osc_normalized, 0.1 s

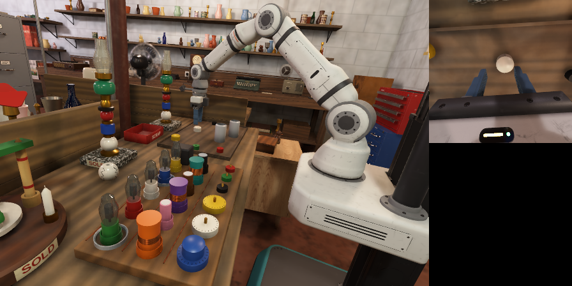R 657 -172 65, -1 0 -100, 18 -98 -1, 50. Camera 167 747 340, 37 -86 -35, -90 -42 9

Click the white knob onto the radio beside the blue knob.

[0.004, -0.011, -0.007, 0.000, 0.000, 0.000, 0.09]
